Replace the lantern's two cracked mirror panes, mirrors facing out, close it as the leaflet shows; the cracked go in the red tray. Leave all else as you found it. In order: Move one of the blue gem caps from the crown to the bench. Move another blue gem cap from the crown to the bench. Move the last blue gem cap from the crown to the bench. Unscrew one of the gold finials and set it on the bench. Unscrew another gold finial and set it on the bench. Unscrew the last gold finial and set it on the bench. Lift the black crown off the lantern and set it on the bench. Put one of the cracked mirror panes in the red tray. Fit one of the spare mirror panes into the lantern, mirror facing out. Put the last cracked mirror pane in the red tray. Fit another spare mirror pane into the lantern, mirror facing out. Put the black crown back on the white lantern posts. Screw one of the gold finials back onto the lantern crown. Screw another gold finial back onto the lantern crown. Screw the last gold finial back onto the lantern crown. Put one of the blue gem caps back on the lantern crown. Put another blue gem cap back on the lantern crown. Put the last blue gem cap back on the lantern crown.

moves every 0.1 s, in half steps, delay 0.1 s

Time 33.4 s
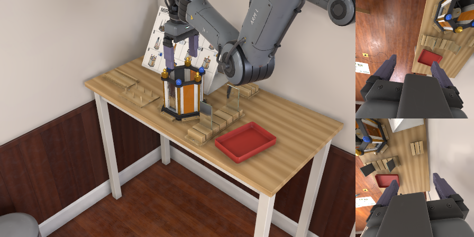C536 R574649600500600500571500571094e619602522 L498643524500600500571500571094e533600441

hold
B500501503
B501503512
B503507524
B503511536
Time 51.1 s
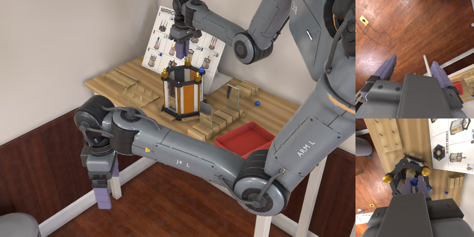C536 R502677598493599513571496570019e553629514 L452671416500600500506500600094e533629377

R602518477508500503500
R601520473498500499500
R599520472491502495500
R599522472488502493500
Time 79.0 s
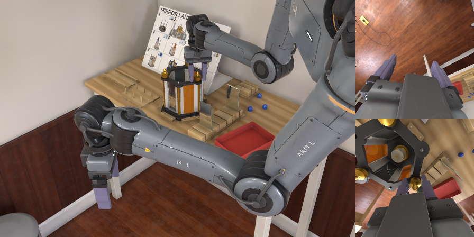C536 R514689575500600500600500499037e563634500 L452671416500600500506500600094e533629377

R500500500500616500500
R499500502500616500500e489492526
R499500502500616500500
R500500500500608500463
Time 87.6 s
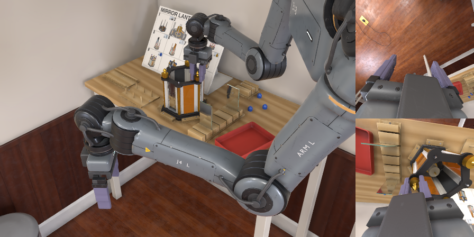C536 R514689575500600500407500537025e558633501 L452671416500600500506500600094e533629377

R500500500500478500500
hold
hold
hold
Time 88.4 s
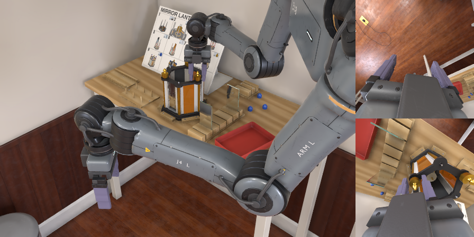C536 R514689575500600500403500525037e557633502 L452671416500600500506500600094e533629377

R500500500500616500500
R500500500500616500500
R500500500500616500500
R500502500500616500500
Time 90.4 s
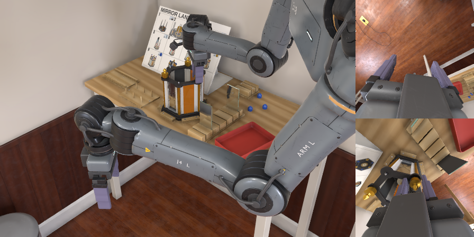C536 R514689575500600500516500401037e560632508 L452671416500600500506500600094e533629377

hold
hold
R500500500500492500500
R500500500500450500500
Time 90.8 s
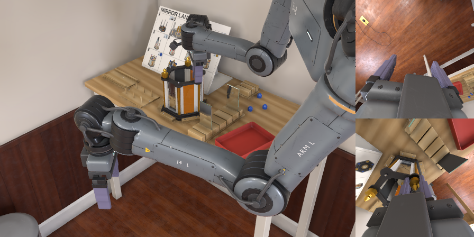C536 R514689575500600500515500401026e560632508 L452671416500600500506500600094e533629377

R500500500500406500500
R502500501500386500500
R502500501500382500500
R499500502500384500500
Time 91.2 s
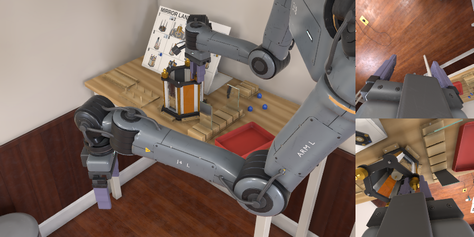C536 R514689575500600500568500426026e562633504 L452671416500600500506500600094e533629377

R499500502500384500500
R499500502500382500500
R499500502500382500500
R499500502500384500500
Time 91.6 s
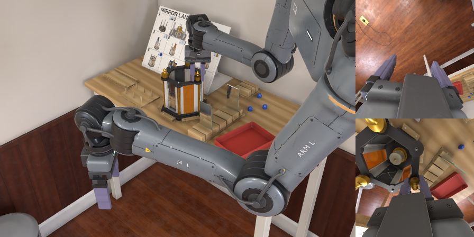C536 R514689575500600500600500507026e563634501 L452671416500600500506500600094e533629377

R499500502500384500500
R499500502500384500500
R499500502500384500500
R497500501500384500500
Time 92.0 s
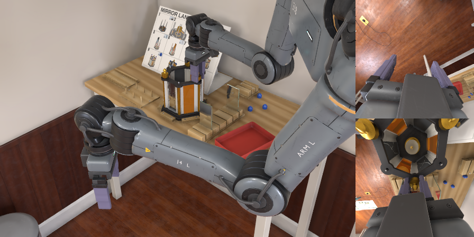C536 R514689575500600500557500582026e563634499 L452671416500600500506500600094e533629377

R497500501500384500500
R497500501500384500500
R500500500500384500500
R498500499499384502500
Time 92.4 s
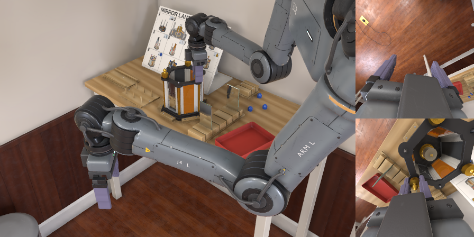C536 R514689575501600500471500596026e561634499 L452671416500600500506500600094e533629377

R500500500500384500500
R500500500500384500500
R500498500498392499500
R500496500498434499500
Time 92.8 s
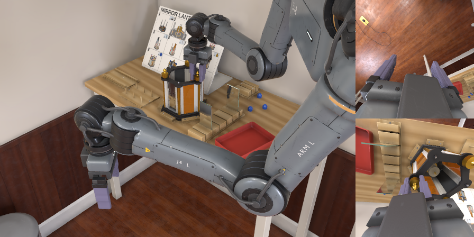C536 R514689575500600501407500537026e558633501 L452671416500600500506500600094e533629377

R500494500
R498496499500498500500
R498498499
hold
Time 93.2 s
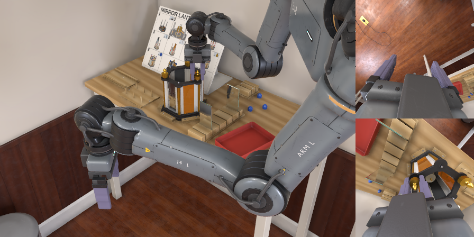C536 R514688575500600500400500509026e556633502 L452671416500600500506500600094e533629377

hold
R502476501500510500500
R506454500500524500500
R532452501500552500500
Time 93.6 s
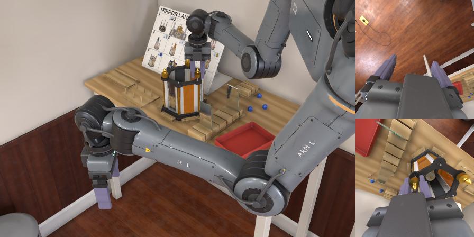C536 R514684575500600500401500514026e555633501 L452671416500600500506500600094e533629377

R561464501500576500500
R582498502500578500500
R589530502500570500500
R593544502501564498500
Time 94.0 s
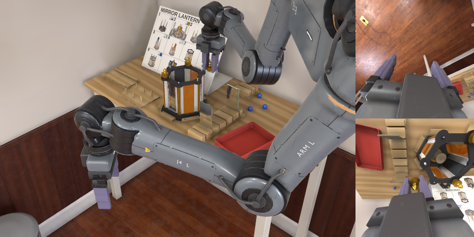C536 R528680575500600500422500562026e554634494 L452671416500600500506500600094e533629377

R593546502501560498500
R593546502500560500500
R592546503500560500500
R592546503500560500500
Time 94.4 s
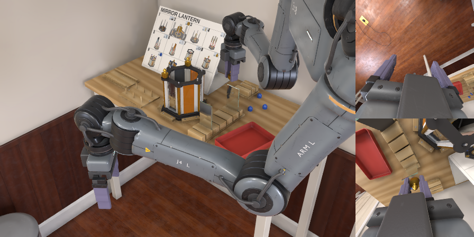C536 R548691576500600500459500591026e564635490 L452671416500600500506500600094e533629377

R593546502500560500500
R593546502501562498500
R591546501501562498500
R590546503501562498500
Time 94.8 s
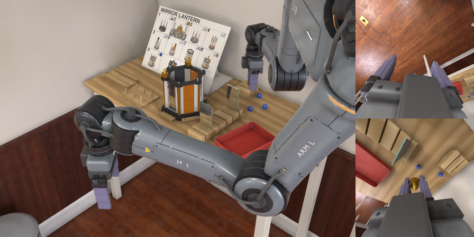C536 R569701576500600500506500600026e571636488 L452671416500600500506500600094e533629377

R587550501500562500500
R576564502500564500500
R557576501501564498500
R533568501501554498500
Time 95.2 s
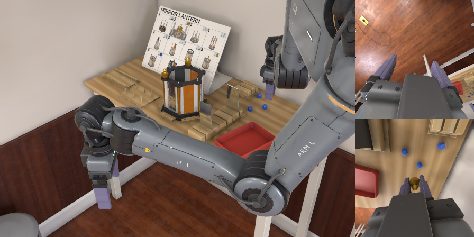C536 R587714577499600499552501585026e575635490 L452671416500600500506500600094e533629377

R513552500501538498500
R502528501501518498500
hold
R500500500502500501500
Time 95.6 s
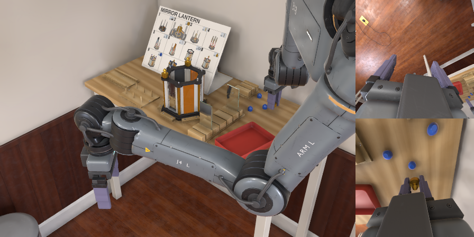C536 R590724577501600500571500570026e576635494 L452671416500600500506500600094e533629377

R497500501
hold
hold
hold
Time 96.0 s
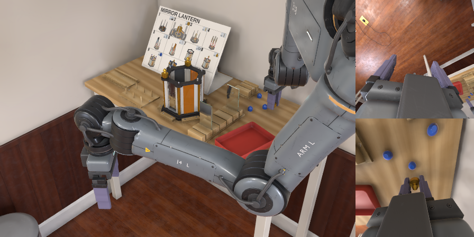C536 R590724577500600500571500570026e576635494 L452671416500600500506500600094e533629377

R500510500
R500522500
R500524500
R500522500500500500514
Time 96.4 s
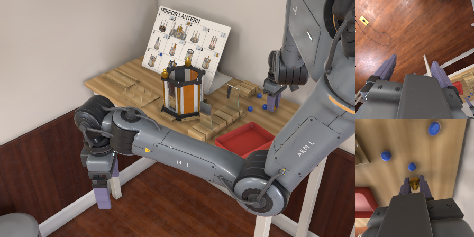C536 R590727577500600500571500570026e576635495 L452671416500600500506500600094e533629377

R500514500
hold
hold
hold
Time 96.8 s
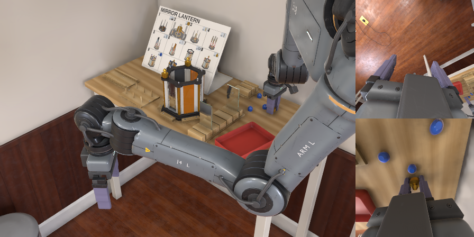C536 R590730577500600500571500570026e576635496 L452671416500600500506500600094e533629377

hold
hold
hold
R500496500
R500478500
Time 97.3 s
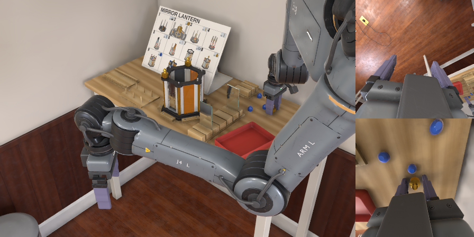C536 R590729577500600500571500570040e576635496 L452671416500600500506500600094e533629377

R498456499500504500500
R494430500500526500500
R482412502500550500500
R461410503498564499500
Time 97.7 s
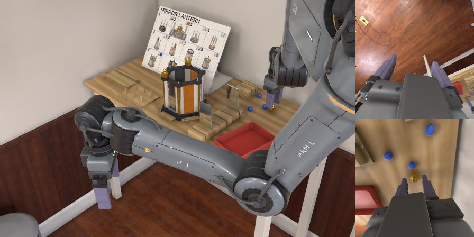C536 R590720577500600501577499564040e574635492 L452671416500600500506500600094e533629377

R441420504497570501500
R423436506500568500500
R411452506500564500500
R405464504498562499500
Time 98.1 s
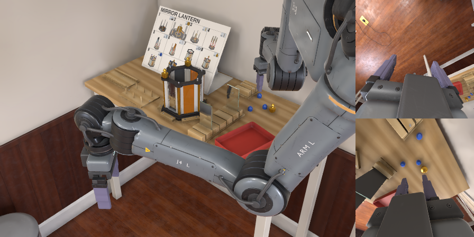C536 R577702578500600501598500519040e570636488 L452671416500600500506500600094e533629377

R402468507500560500500
R402468507500558500500
R402468505499558502500
R404468508499558502500
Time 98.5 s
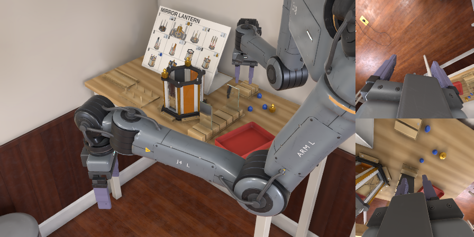C536 R556694579501600500596499473040e572636492 L452671416500600500506500600094e533629377

R402468507500560500500
R402468507500560500500
R402468505499558502500
R402466507499558502500
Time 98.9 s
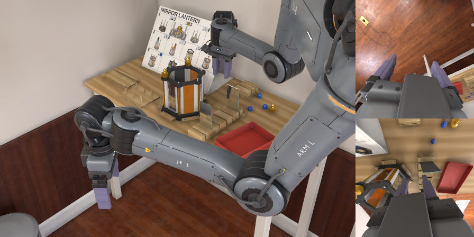C536 R534687580501600500574500433040e570634502 L452671416500600500506500600094e533629377

R402466507500558500500
R402468507500558500500
R404468506499558502500
R402468505499558502500
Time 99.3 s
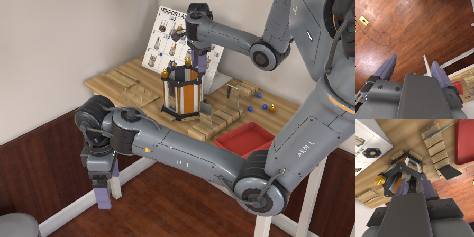C536 R512680582501600500538500407040e562630515 L452671416500600500506500600094e533629377

R402470505500560500500
R404478508500564500500
R410490508500568500500
R439514504502558501500
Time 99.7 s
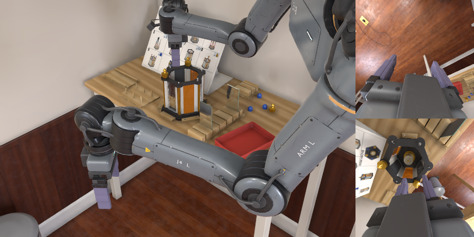C536 R491674583500600500492500400040e545623523 L452671416500600500506500600094e533629377

R472534501502542501500
R492530497500522500500
hold
hold
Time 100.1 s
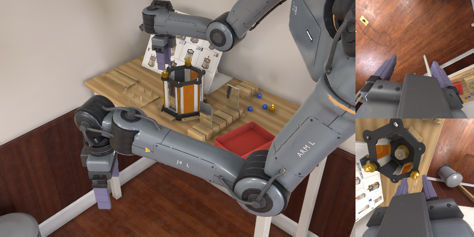C536 R482679583500600499459500409040e531617521 L452671416500600500506500600094e533629377

R503502499
R503504499
R500514500
R500524500
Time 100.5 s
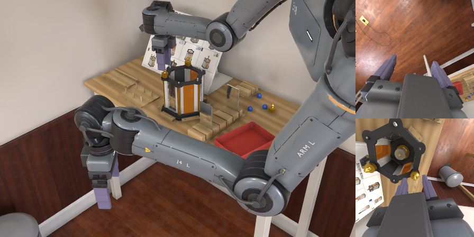C536 R482679583500600500459500409040e532618520 L452671416500600500506500600094e533629377

R500532500
R500536500
R498534499
R500530500500500500460
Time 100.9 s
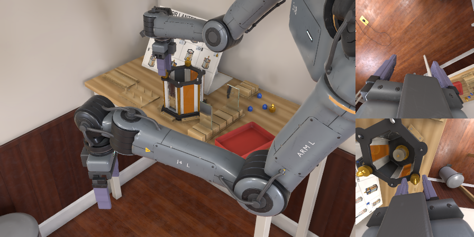C536 R482686583500600500460500409040e528617517 L452671416500600500506500600094e533629377

R500518500
hold
R500500500502500501500
hold
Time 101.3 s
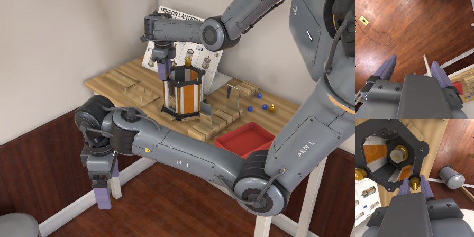C536 R482690583500600499460500409026e527617516 L452671416500600500506500600094e533629377

hold
R500500500500492500500
R502498501500450500500
R502498501500406500500
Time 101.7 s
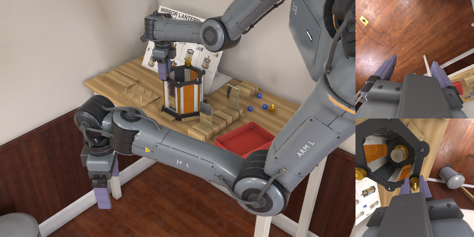C536 R482690583500600500462500408025e527617516 L452671416500600500506500600094e533629377

R502498501500388500500
R500498500500382500500
R500498500500382500500
R501498503500382500500
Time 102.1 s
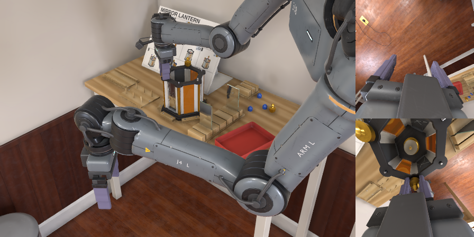C536 R482690583500600500539500408025e535622516 L452671416500600500506500600094e533629377

R501498503500382500500
R501498503500382500500
R499498502500382500500
R499498502500382500500
